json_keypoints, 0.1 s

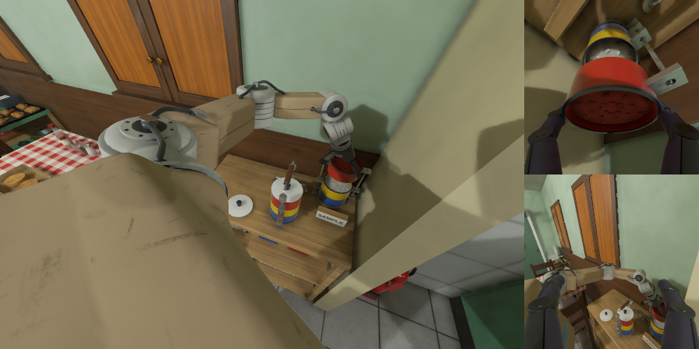R 278 20 1482, 5 99 -10, 99 -6 -12, 126, tips 0 -74 146, 0 74 147. L 592 351 994, 50 -4 -86, 5 100 -1, 113, tips 0 65 147, 0 -64 148. Base. Head 60 47. Camera 58 70 1487, 34 59 -73, 87 -50 0
{"right": {"points": [272.0, -99.6, 1494.4, 205.2, 23.9, 1490.8, 349.9, 15.3, 1473.0], "thumb": [0.0, -74.4, 146.1], "index": [0.0, 73.6, 146.7]}, "left": {"points": [532.0, 355.6, 1097.8, 595.7, 417.6, 993.4, 589.2, 285.0, 995.1], "thumb": [0.0, 65.3, 147.3], "index": [0.0, -64.1, 148.1]}, "base": [0.0, 0.0, 0.000], "head": [1.045, 0.816]}

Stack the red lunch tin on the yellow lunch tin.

{"right": {"points": [271.8, -99.8, 1494.4, 205.0, 23.7, 1490.8, 349.7, 15.0, 1473.0]}, "left": {"points": [532.2, 356.1, 1084.9, 595.8, 411.3, 980.9, 589.9, 293.1, 982.0], "thumb": [0.0, 44.9, 149.8], "index": [0.0, -33.0, 150.2]}, "head": [1.043, 0.814]}
